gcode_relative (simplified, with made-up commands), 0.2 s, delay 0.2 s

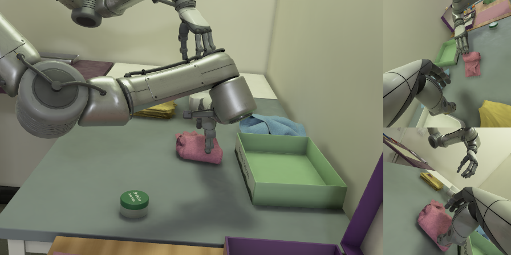R 646 -33 67, -3 38 -93, -7 92 38, 67, tips 12 9 134, 25 92 135, 7 93 135, -11 93 131. L 617 266 193, 0 0 -100, -62 79 0, 48, tips 13 -18 134, 25 -82 136, 7 -83 135, -11 -83 131. Base. Camera 534 -1009 467, 7 93 -36, 100 -5 8

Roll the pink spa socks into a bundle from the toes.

T1 G91 G1 X-1.4 Y4.0 Z-10.3 A-0.2 B-0.1 C0.4 S53.7
T1 M100 (thumb) 0.5 2.2 0.0
T1 M100 (index) 0.0 -2.9 0.0
T1 M100 (middle) 0.0 -2.9 0.0
T1 M100 (ring) 0.0 -2.9 0.0
T2 G91 G1 X0.0 Y0.0 Z0.0 A0.0 B0.0 C0.0 S47.7
